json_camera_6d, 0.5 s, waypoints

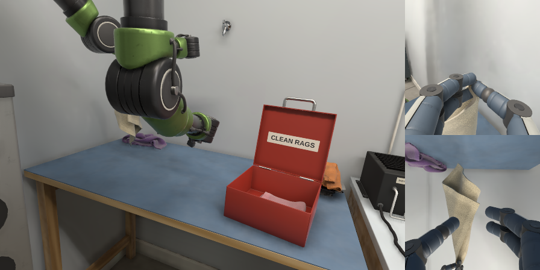R -146 -37 919, -84 3 54, -50 32 -80, 35, tips 0 -27 145, 12 26 146, -12 26 146. L -278 -308 989, -94 29 -16, -27 -42 86, 0, tips 0 7 145, 12 -4 147, -12 -3 147. Base. Camera 397, 7 -97 -25
{"right": {"position": [-0.146, -0.037, 0.919], "rotation": [0.197, 0.945, 0.260, -0.500, 0.325, -0.803], "gripper": 0.035, "thumb": [0.000, -0.027, 0.145], "index": [0.012, 0.026, 0.146], "middle": [-0.012, 0.026, 0.146]}, "left": {"position": [-0.278, -0.308, 0.989], "rotation": [-0.185, -0.857, -0.480, -0.273, -0.425, 0.863], "gripper": 0.000, "thumb": [0.000, 0.007, 0.145], "index": [0.012, -0.004, 0.147], "middle": [-0.012, -0.003, 0.147]}, "base": [0.000, 0.000, 0.000]}

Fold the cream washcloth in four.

{"right": {"position": [-0.155, -0.028, 0.938], "rotation": [0.256, 0.962, 0.094, -0.687, 0.250, -0.683], "gripper": 0.036, "thumb": [0.000, -0.026, 0.146], "index": [0.012, 0.025, 0.147], "middle": [-0.012, 0.025, 0.147]}, "left": {"position": [-0.278, -0.308, 0.989], "rotation": [-0.185, -0.858, -0.480, -0.273, -0.424, 0.863], "gripper": 0.001, "thumb": [0.000, -0.018, 0.130], "index": [0.012, 0.016, 0.136], "middle": [-0.012, 0.018, 0.135]}, "base": [0.000, 0.001, 0.000]}
